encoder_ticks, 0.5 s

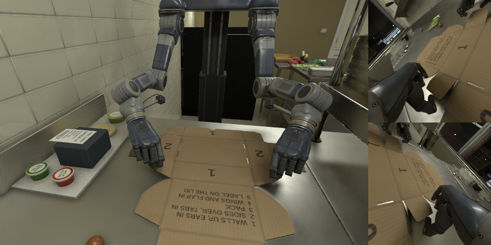R joints 9 46 -12 48 42 -61 -51, 678 -134 30, 12 10 -99, 72 67 16, 30, tips 12 16 107, 16 78 107, 6 44 74, -10 40 66, -22 39 60. L joints 11 40 1 58 31 -64 -47, 664 215 31, 14 -7 -99, -85 50 -16, 30, tips 12 -15 107, 16 -77 108, 6 -44 74, -10 -40 66, -22 -39 59. Torso joints 690. Base. Camera 1102 37 404, -87 -16 -46, -18 98 0
2148,2574,1914,2597,2529,1357,1468,30,12,16,107,16,78,107,6,44,74,-10,40,66,-22,39,60,2168,2505,2059,2706,2406,1319,1508,30,12,-15,107,16,-77,108,6,-44,74,-10,-40,66,-22,-39,59,690,0,0,2048

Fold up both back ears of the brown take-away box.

2130,2528,1911,2684,2589,1407,1480,28,22,18,105,16,78,107,6,44,74,-10,40,66,-21,39,60,2126,2454,2072,2795,2460,1373,1521,27,23,-17,106,16,-78,108,6,-44,75,-10,-40,66,-21,-39,59,688,0,0,2048
